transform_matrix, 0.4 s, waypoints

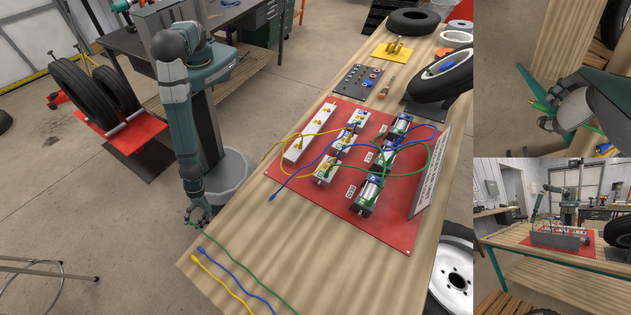R 429 -487 800, -8 -78 -62, 58 47 -66, 28, tips 15 25 124, 24 68 125, 7 68 126. Base. Camera 806 -578 1570, -45 44 -78, 77 63 -8
matrix: -0.811 0.580 -0.078 0.429 0.414 0.475 -0.777 -0.487 -0.413 -0.662 -0.625 0.800; gripper: 0.028; thumb: 0.015 0.025 0.124; index: 0.024 0.068 0.125; middle: 0.007 0.068 0.126
base: 0.000 0.000 0.000

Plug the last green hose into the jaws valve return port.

matrix: -0.811 0.580 -0.077 0.429 0.414 0.475 -0.777 -0.487 -0.414 -0.662 -0.625 0.800; gripper: 0.012; thumb: 0.015 0.033 0.124; index: 0.024 0.060 0.125; middle: 0.007 0.058 0.126
